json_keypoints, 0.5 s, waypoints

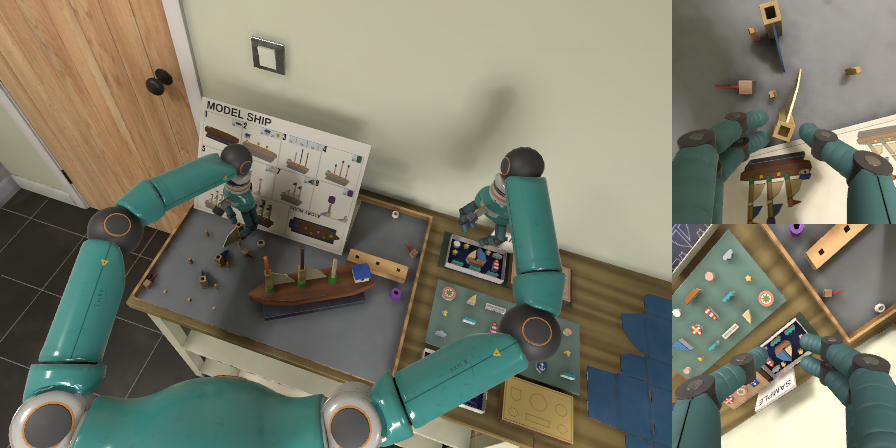R 486 -544 1046, 1 0 -100, 83 55 1, 29, tips 0 -24 145, 12 23 147, -12 23 147. L 604 28 877, -10 6 -99, 62 78 -1, 28, tips 0 23 145, 12 -22 147, -12 -22 147. Base. Camera -24 -144 1839, 55 -8 -83, -2 -100 8
{"right": {"points": [484.8, -543.9, 1165.8, 465.7, -557.1, 1045.5, 506.8, -530.1, 1046.1], "thumb": [0.0, -23.6, 145.5], "index": [11.5, 22.6, 147.0], "middle": [-11.5, 22.7, 146.6]}, "left": {"points": [616.7, 19.8, 995.8, 618.9, 46.3, 876.3, 589.4, 8.9, 877.0], "thumb": [0.0, 22.7, 145.0], "index": [11.5, -22.5, 146.8], "middle": [-11.5, -21.7, 146.9]}, "base": [0.0, 0.0, 0.000]}

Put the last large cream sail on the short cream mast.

{"right": {"points": [484.8, -543.9, 1165.9, 465.8, -557.2, 1045.7, 507.0, -530.0, 1046.3], "thumb": [0.0, -23.7, 145.5], "index": [11.5, 23.5, 146.9], "middle": [-11.5, 22.4, 146.5]}, "left": {"points": [616.7, 19.8, 996.2, 613.2, 38.9, 876.9, 595.4, 16.3, 877.3], "thumb": [0.0, 13.3, 145.8], "index": [11.5, -12.0, 146.8], "middle": [-11.5, -10.7, 146.9]}, "base": [0.0, -0.1, 0.000]}
